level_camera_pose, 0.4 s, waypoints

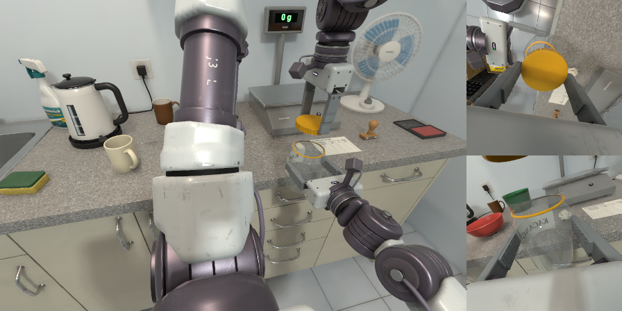R 198 354 452, -23 7 97, 97 0 23, 93. L 196 235 468, 0 100 0, -20 0 98, 81. Camera 433, 0 58 81, 100 0 0
R549589363477507597597500523093 L549559367500600500480500598081

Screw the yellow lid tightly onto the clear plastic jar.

R549589363477507597597500523087 L549559365500600500475500597073
